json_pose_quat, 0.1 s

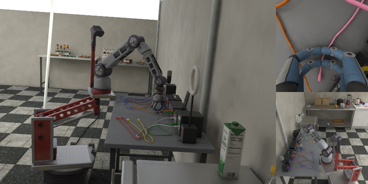R 677 -424 803, 0 0 -100, 99 13 0, 0, tips 18 -6 131, 18 5 131, -18 6 131, -18 -8 131. Base. Camera -95 -2401 1420, 28 94 -21, 96 -27 7
{"arm": {"position": [0.677, -0.424, 0.803], "rotation": [0.001, -0.658, -0.753, 0.001], "gripper": 0.000, "thumb": [0.018, -0.006, 0.131], "index": [0.018, 0.005, 0.131], "middle": [-0.018, 0.006, 0.131], "ring": [-0.018, -0.008, 0.131]}, "base": [0.000, 0.000, 0.000]}

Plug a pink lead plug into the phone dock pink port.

{"arm": {"position": [0.675, -0.396, 0.803], "rotation": [0.001, -0.677, -0.736, 0.001], "thumb": [0.018, 0.001, 0.126], "index": [0.018, -0.008, 0.124], "middle": [-0.018, -0.006, 0.124], "ring": [-0.018, 0.005, 0.124]}}
